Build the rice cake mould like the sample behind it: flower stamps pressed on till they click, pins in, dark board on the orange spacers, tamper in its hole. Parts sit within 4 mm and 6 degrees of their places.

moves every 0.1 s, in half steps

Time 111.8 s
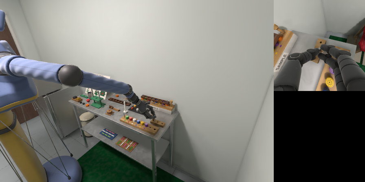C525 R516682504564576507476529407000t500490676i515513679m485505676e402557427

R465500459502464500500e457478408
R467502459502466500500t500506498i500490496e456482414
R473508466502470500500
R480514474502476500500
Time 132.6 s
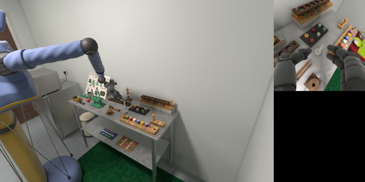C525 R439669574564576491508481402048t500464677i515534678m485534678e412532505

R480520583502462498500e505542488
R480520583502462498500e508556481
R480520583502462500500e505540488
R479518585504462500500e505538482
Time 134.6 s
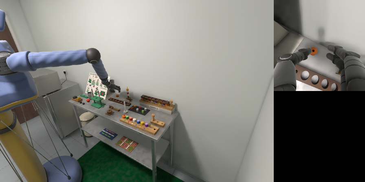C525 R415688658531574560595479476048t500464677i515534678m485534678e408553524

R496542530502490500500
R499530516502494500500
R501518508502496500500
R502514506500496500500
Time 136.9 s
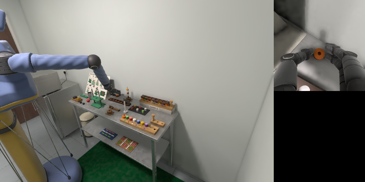C525 R414704664527573563596479483032t500472677i515526678m485528678e405565530

R502504498t500509497i500493498m500492498
hold
R502502498t500507498i500496499m500490497
R507482490500504500500
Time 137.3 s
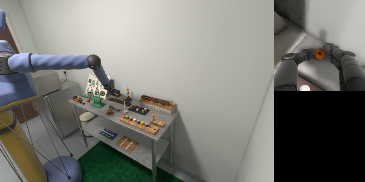C525 R414704663527573563596479483026t500475676i515519676m485528678e405565530

R514460481500506500500
R523436466500510502500m500489497e516436471
R528424452500512502500e519424457
R537424439500514500500e520428443
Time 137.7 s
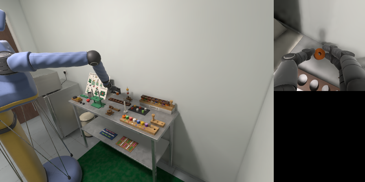C525 R417691657531572562595480476025t500475676i515518676m485528678e408554523

R542438429498514500500e519444433
R544460429498520502500e517462441
R543478431500526502500e512474453
R544492425500530500500
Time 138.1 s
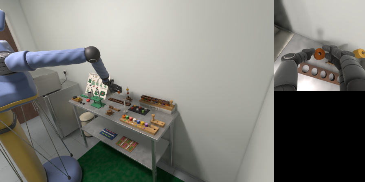C525 R426681642539573557591480463025t500475676i515518676m485528678e412547509

R551498414498530500500
R553500406498530500500
R556500404500528500500
R556500404500528500500
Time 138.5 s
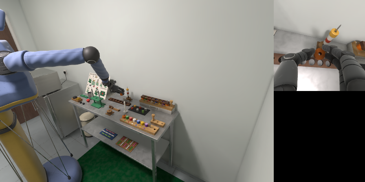C525 R436679623550573547581480445025t500475676i515518676m485528678e414546496

R553502406498528500500e506520424
R553502408498530500500e506526424
R556502404498530500500e503510436
R555498408500528500500e500494446
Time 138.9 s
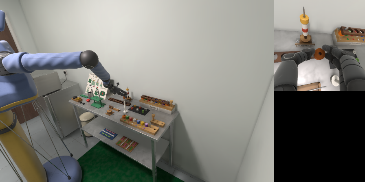C525 R448678602559573536568480430025t500475676i515518676m485528678e414549481

R555500408500528500500e498494450
R555502406500530500500e500496452
R553500408498530500500
R555502406498528500500
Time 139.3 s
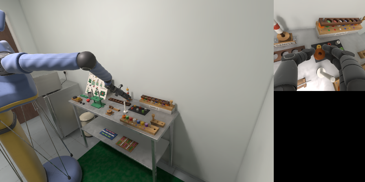C525 R459677582565573523552480417025t500475676i515518676m485528678e414549470

R555504406498528500500
R555502406500530502500
R555500408500530502500
R557500406498530500500e496494470
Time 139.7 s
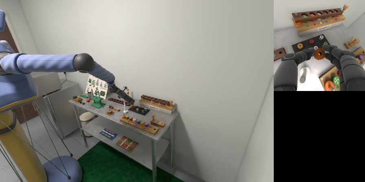C525 R470677562567573510535481408025t500475676i515518676m485528678e412550461

R557500406498528500500e496490472
R555500408498528500500
R555500406498530500500
R557498406498530500500
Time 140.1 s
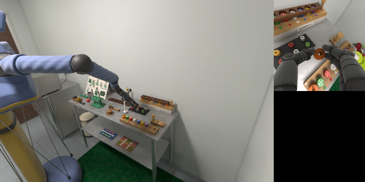C525 R482675542568573496515480403025t500475676i515518676m485528678e411550454

R555502406498528500500
R557502406498528500500
R557500406500530500500e495494482
R557500408500530500500
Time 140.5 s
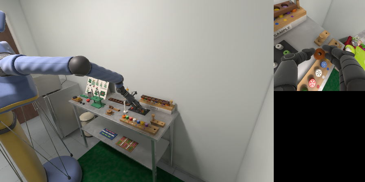C525 R493675522566573482495480402025t500475676i515518676m485528678e410551450

R557500408498528500500
R553502410498528500500
R550504420500528500500
R541522433498522500500
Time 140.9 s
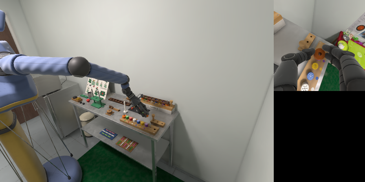C525 R504674503560573469475480405025t500475676i515518676m485528678e410552448

R532538448498514500500
R523538468498508498500
R514532481500504498500
R507522492500502500500
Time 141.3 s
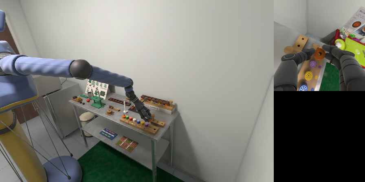C525 R509680495558573464468480407025t500475676i515518676m485528678e410557450

R504516496
R502512500
R502510500
hold
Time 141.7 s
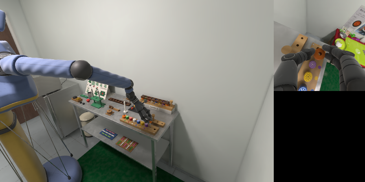C525 R508682495558573464468480408025t500475676i515518676m485528678e410558451

hold
R504508498
Rt500506499m500488497
hold
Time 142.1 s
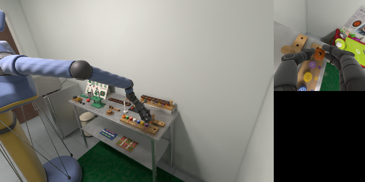C525 R509683495558573464468479408025t500475676i515518676m485528678e410558451

hold
hold
hold
R506508502
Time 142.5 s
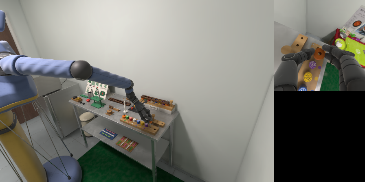C525 R509683495558573464468480408025t500475677i515518676m485527678e410558451

R510512505500500502500
R508516505e503492514
R506518502500500502500e502492504
R504522498
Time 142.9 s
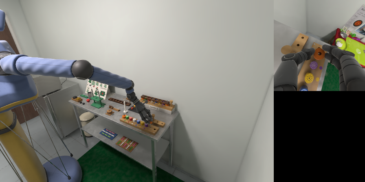C525 R510685495557574464468479408025t500475677i515518676m485527678e411558454

R502530496
R504538500
R504546500
R502548500
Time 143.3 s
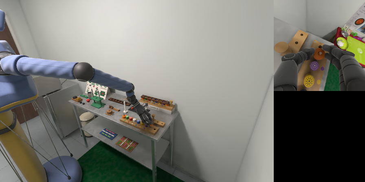C525 R510692495557574463468479408025t500475677i515518676m485527678e411562456

R502544500
R502536500
R504524500
R502514500
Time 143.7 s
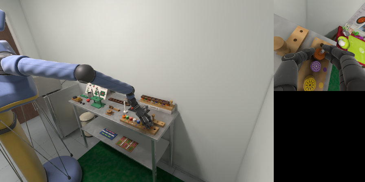C525 R510698495557574463468479408025t500475677i515518676m485527678e411566458

hold
hold
hold
hold
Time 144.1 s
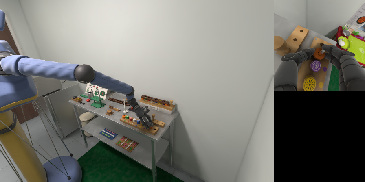C525 R509698495557574464468479408025t500475677i515518676m485527678e411566458

hold
R504508500
hold
hold
Rt500505498m500491497
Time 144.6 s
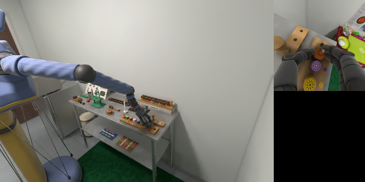C525 R509698495557574464468479408025t500475677i515518676m485527678e411566459

Rt500502499m500497499
Rt500499500i500501500m500501500
Rt500498500i500502500m500502500
Rt500496500i500504500m500503500
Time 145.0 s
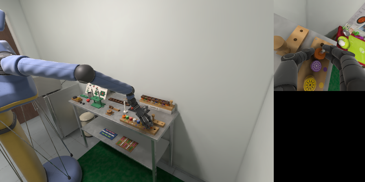C525 R510698496557574464468479408029t500473677i515519676m485530678e411566459

Rt500495500i500505500m500504500
Rt500492500i500511501m500506500
Rt500492500i500511501m500503500
Rt500493500i500509501m500500499
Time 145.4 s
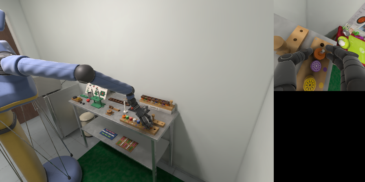C525 R510698495557574464468479408043t500466676i515529677m485534678e411566458

R504508500t500495500i500505501m500499500
R504504500m500499500
R504484500t500497501
R502460500t500499501
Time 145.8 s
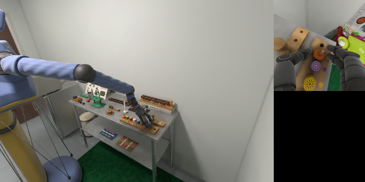C525 R510696496557574464468479408048t500463677i515532678m485533678e411565458

R500432504t500502500
R495416512t500498500i500505500m500504500
R479428538504504506500
R461452565507506511500
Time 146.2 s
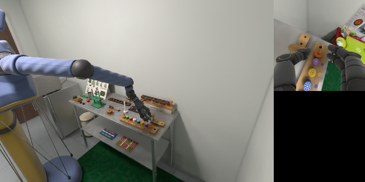C525 R506680501555576465468481407052t500461677i515536678m485536678e411557453

R451472584507508513500t500499500e509474535
R447484590507508513500
R449488594509508513500
R447490590509508513500
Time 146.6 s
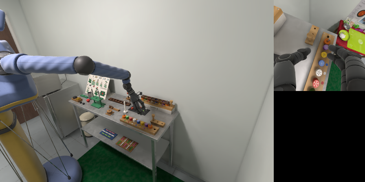C525 R494675519547582467465484408054t500461677i515537678m485537678e412554461

R447488592509508513500
R445488590509508513500e506484547
R445486594511508513500
R445486592511508513500
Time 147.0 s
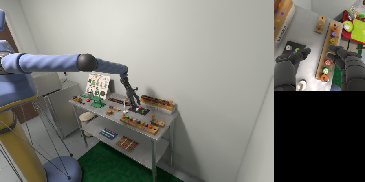C525 R482671539539587471461488409054t500461677i515537678m485537678e414552470

R445488592509508515500
R445486590509508515500
R447486592509508513500
R447488590509506513500
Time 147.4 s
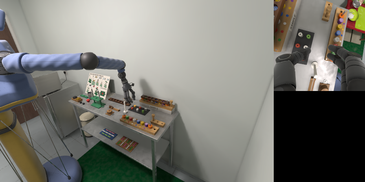C525 R469667558530592476457490410054t500461677i515537678m485537678e414552481

R447486590511506513500
R447486590511506513500
R447486588509508513500e493384588
R447486590509508513500e490372600
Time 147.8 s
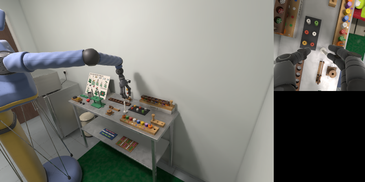C525 R457664576522596481454493411054t500461677i515537678m485537678e414548493

R444480596511508513500e487400585
R440486596511508515500e487450567
R447504586513508515500e490486549
R453516587513508515500e490500549
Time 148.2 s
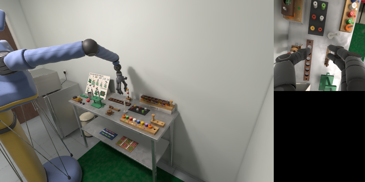C525 R444661596511599488449495414054t500461677i515537678m485537678e411534509

R452546579511506513500
R456562577509504509500
R461576567508504505500
R463588559508504505500
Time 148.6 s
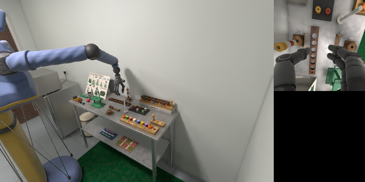C525 R434674611505600493446497416054t500461677i515537678m485537678e409543520

R468592552508504505500
R470590550508504507500
R477580542508504505500e488560529
R479568535506502502500
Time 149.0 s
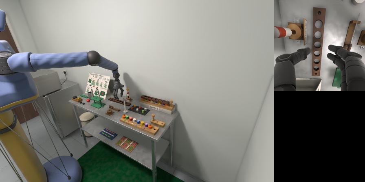C525 R428691622501600497444498417054t500461677i515537678m485537678e406557528

R488548523504502502500
R491534517504500502500
R497520510
R498516504502500500500
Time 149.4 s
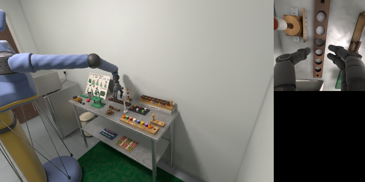C525 R425697625500600499444499417054t500461677i515537678m485537678e405563531

R502512502
R502510502
hold
hold
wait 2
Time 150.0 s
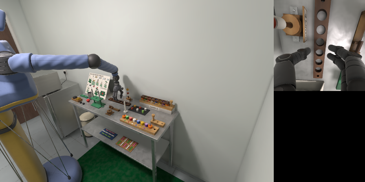C525 R425698625500600499444499417054t500461677i515537678m485537678e404564531

hold
R502502500
hold
hold
hold
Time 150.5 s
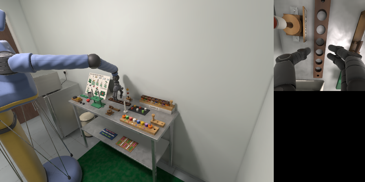C525 R425698625500600499444499417054t500461677i515537678m485537678e404564531

R502520498
R502534496500502502500
R502540496
R504532498t500504500i500496500m500496500
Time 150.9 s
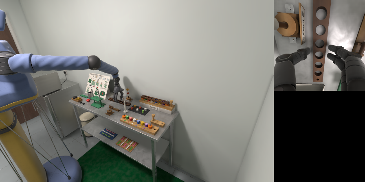C525 R425703625499600499443499418053t500461677i515537678m485537678e404567532

R502526498t500505500m500495500
R502516500t500505500i500495500m500495500
Rt500505500i500496500m500495500
R502506500t500505500i500496500m500495500
Rt500500499i500495500m500500499
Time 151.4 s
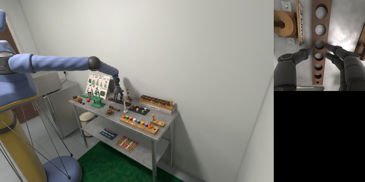C525 R425705625499600499443499418044t500466677i515532678m485532678e403569532

Rt500509497i500494498m500493498
R502500500t500518494i500488497m500487496
R502480500t500526491i500483495m500481495
R504452500
R504422498t500524492i500482495m500481495
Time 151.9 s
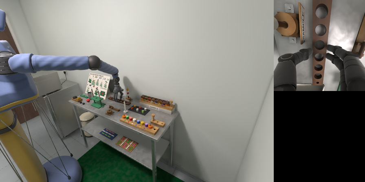C525 R425701625499600499443499418040t500469676i515531678m485531678e404566531

R507406492
R518406471
R530422446
R540444421e524446428
